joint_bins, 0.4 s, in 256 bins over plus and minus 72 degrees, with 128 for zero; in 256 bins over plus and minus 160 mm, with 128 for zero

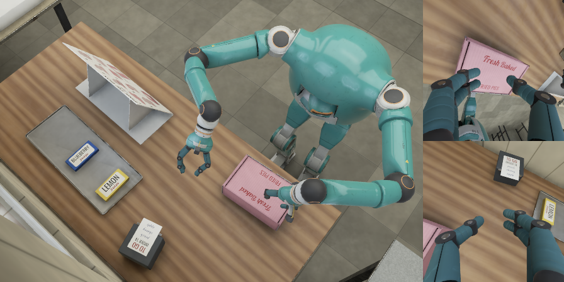R joints 93 65 -44 100 -120 79 -65, 674 -203 170, 65 10 -76, 39 -90 21, 33, tips 0 -26 145, 12 25 147, -12 25 147. L joints 111 57 -57 81 -76 90 -16, 587 98 184, 3 -37 -93, 38 -86 35, 45, tips 0 32 145, 12 -31 146, -12 -31 147. Torso joints 377. Base. Camera 1057 200 1479, -35 -28 -89, -61 79 -1

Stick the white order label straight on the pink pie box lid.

129 127 114 118 110 103 76 68 128 128 128 128 128 128 128 128 128 125 124 135 107 133 130 76 92 128 128 128 128 128 128 128 128 128 128 128 128 128
